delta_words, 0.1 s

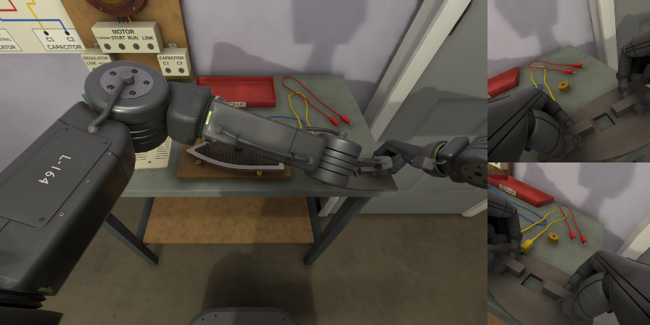R 302 430 312, -33 94 1, 0 -1 100, 3, tips 13 28 104, 13 50 105, 5 38 53, -9 36 47, -18 35 43. L 205 430 313, 35 94 1, 0 1 -100, 3, tips 13 -29 104, 14 -51 105, 6 -38 52, -8 -35 48, -18 -34 43. Base. Head 0 52. Camera 452, 0 79 61, 100 0 0

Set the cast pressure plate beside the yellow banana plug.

R right 0 tipaway 0 open 2t500498500i500500500m500499501r500500500l500500500 L right 0 tipaway 0 open 1t500500500i500500500m500501501r500501500l501500500 B500500500 E499499
